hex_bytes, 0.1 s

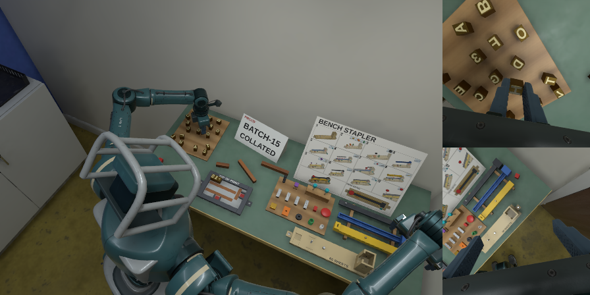R 512 819 274, 25 96 14, 48 1 -88, 110. L -79 1125 923, 1 100 1, 27 0 -96, 21. Base. Camera 1203, 1 81 59, 100 -1 0

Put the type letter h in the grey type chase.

80080080080080080000085096A7FA80E808907FFF800800800
